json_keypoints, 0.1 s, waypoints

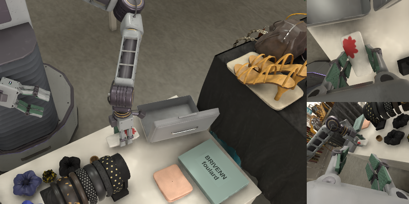R 393 79 214, 47 76 -45, 6 -54 -84, 60. L 556 312 48, 1 -1 -100, 99 -13 1, 52. Camera 1185 -17 1096, -52 38 -76, 54 84 6
{"right": {"points": [337.0, -12.6, 268.7, 390.7, 100.1, 247.9, 395.6, 57.0, 180.9]}, "left": {"points": [554.9, 313.4, 168.5, 592.1, 307.4, 49.0, 520.7, 316.8, 48.0]}}

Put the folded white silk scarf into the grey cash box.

{"right": {"points": [337.0, -11.6, 268.7, 390.6, 100.9, 247.6, 396.0, 57.6, 180.8]}, "left": {"points": [554.9, 323.8, 209.8, 591.5, 318.1, 90.3, 521.5, 327.4, 89.3]}}
